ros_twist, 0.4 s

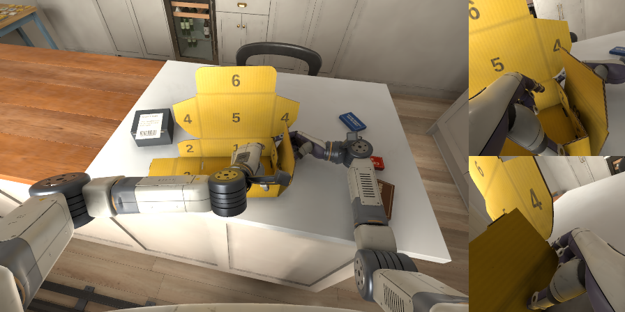R 557 -138 57, -32 90 -28, 92 37 11, 57, tips 14 -1 126, 14 98 126, 6 44 66, -10 42 59, -21 41 54. L 485 -82 90, 29 -43 -85, -95 -4 -30, 74, tips 15 15 122, 15 -104 124, 6 -44 74, -10 -40 65, -22 -39 59. Base. Head 0 52. Camera 125 0 593, 62 0 -79, 0 -100 0

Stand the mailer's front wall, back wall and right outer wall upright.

right_twist: {linear: {x: 0.000, y: 0.000, z: 0.000}, angular: {x: 0.00, y: 0.00, z: 0.00}}
right_gripper: {position: 0.054}
right_thumb: {thumb_x: 0.000, thumb_y: 0.000, thumb_z: 0.000}
right_index: {index_x: 0.000, index_y: 0.000, index_z: 0.000}
right_middle: {middle_x: 0.000, middle_y: 0.000, middle_z: 0.000}
right_ring: {ring_x: 0.000, ring_y: 0.000, ring_z: 0.000}
right_little: {little_x: 0.000, little_y: 0.000, little_z: 0.000}
left_twist: {linear: {x: -0.033, y: -0.003, z: 0.047}, angular: {x: -0.15, y: -1.10, z: -0.16}}
left_gripper: {position: 0.061}
left_thumb: {thumb_x: 0.000, thumb_y: -0.003, thumb_z: 0.001}
left_index: {index_x: -0.002, index_y: -0.003, index_z: -0.001}
left_middle: {middle_x: 0.000, middle_y: 0.000, middle_z: 0.000}
left_ring: {ring_x: 0.000, ring_y: 0.000, ring_z: 0.000}
left_little: {little_x: 0.000, little_y: 0.000, little_z: 0.000}
cmd_vel: {linear: {x: 0.000, y: 0.000}, angular: {z: 0.000}}
head: {pan: 0.00, tilt: 0.00}
